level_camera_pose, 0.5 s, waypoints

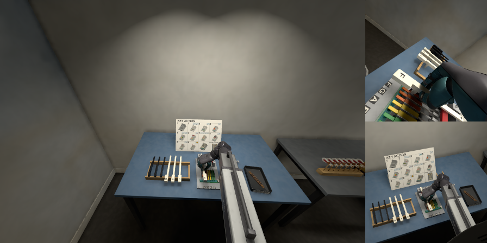R 152 775 541, -2 100 -4, -100 -2 5, 8, tips 15 36 122, 23 59 122, 7 60 122, -8 29 71, -16 29 62. Base. Camera 872, 0 56 83, 100 0 0
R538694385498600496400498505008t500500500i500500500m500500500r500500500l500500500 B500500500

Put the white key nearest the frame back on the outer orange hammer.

R538694385498600498400498505000t501506498i500497499m500497498r500500499l500500501
